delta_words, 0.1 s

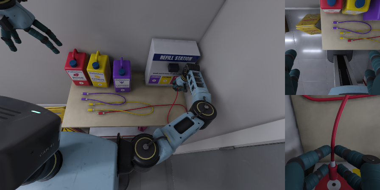R 337 762 460, 0 100 4, -100 0 0, 3, tips 19 -9 130, 19 10 129, -19 13 130, -19 -13 130. L -326 353 350, 0 100 0, 100 0 3, 112, tips 19 66 131, 19 -66 131, -19 -66 131, -19 66 131. Base. Camera 841, 10 89 45, 99 -11 0

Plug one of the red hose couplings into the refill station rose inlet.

R left 1 away 10 tipaway 0 close 3t500525485i500465475m500462473r500538473 L right 0 tipaway 0 B500500500
